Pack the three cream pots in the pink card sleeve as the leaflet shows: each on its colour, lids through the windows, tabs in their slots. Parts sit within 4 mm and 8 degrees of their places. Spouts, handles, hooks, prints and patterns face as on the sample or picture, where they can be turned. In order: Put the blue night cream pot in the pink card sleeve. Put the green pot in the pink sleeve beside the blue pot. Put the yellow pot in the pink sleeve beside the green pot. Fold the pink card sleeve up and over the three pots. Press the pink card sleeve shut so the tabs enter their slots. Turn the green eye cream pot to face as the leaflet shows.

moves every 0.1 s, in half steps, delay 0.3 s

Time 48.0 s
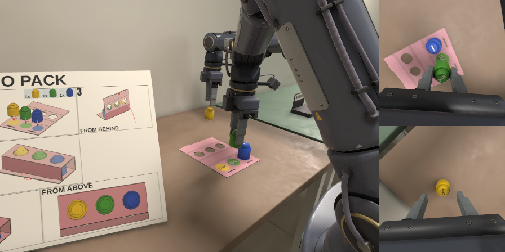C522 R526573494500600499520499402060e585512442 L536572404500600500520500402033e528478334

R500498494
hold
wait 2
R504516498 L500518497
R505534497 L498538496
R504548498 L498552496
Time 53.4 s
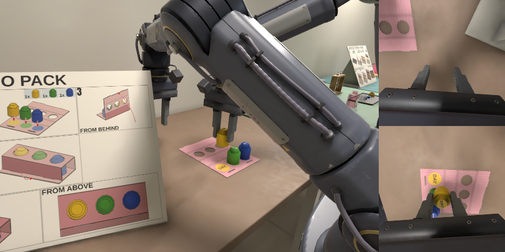C522 R527570401501600500428500570033e594474387 L480567413498600499419498442048e507499340

R503498500
hold
hold
hold
hold
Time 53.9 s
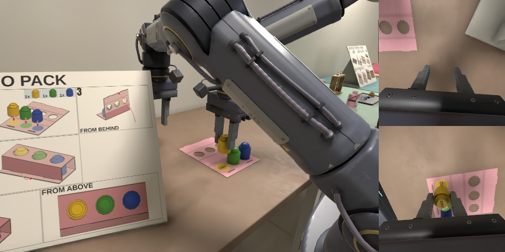C522 R527572396500600500439500579033e594474382 L480567413498600499419498442048e507499340

R503500503 L503496500
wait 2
R501498498
hold
R503508500
R506528500
R506544500500502500500
R503550500
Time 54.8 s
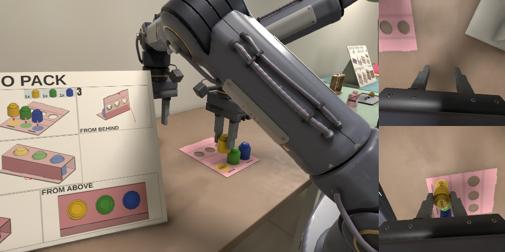C522 R527572397500600500438500579033e594474382 L480567413498600499419498442048e507498340

R503544500
R501530498
R501516498500500500515
hold
R503500500
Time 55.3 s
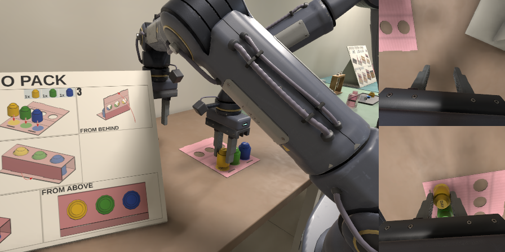C522 R527583397500600500439500579033e589477382 L480567413498600499419498442048e507498340

hold
hold
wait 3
R503488500
R503474500
R500460500
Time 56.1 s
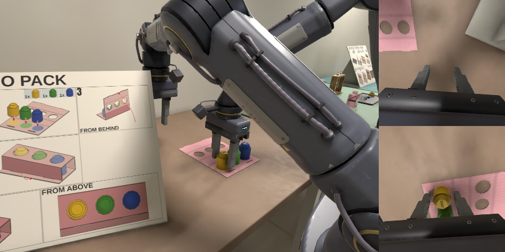C522 R528584397501600500439500579048e588477382 L480567413498600499419498442048e507498340

R503454500499500502482 L506498502
R507452504492498512500 L519500514
R516460512483498522500 L537502530
R536480532473498534500 L562510551
R554500547466496542500 L578518566e521518555
